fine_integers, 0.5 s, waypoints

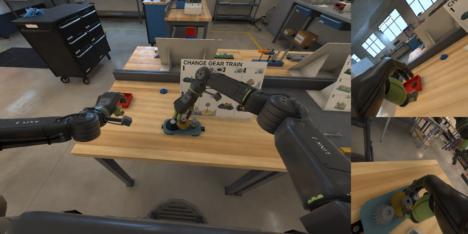R 503 -5 77, 0 1 -100, -61 80 1, 30, tips 15 24 124, 24 70 126, 6 69 126, -10 40 66, -22 39 60. L 475 264 172, 50 4 -87, -86 -7 -50, 34, tips 15 -22 124, 23 -72 126, 6 -72 126, -10 -41 66, -21 -39 59. Base. Head 4 50. Camera 101 7 574, 64 4 -77, 7 -100 0
50290,-489,7728,-10030,29763,230,3031,1489,2409,12443,2364,6970,12564,620,6911,12559,-987,3979,6552,-2157,3864,5956,47525,26445,17201,-19964,18374,-4964,3441,1498,-2223,12444,2336,-7172,12577,615,-7155,12560,-977,-4063,6630,-2146,-3908,5939,0,0,0,708,8733

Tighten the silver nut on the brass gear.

50292,-590,7777,-12172,28954,64,493,1582,3887,12197,2276,6118,12486,620,5781,12394,-987,4080,6352,-2057,3964,5756,47475,26414,17248,-19957,18374,-4980,3429,1499,-2166,12443,2332,-7168,12579,610,-7226,12555,-977,-4063,6640,-2088,-3943,5853,-11,-6,0,710,8733
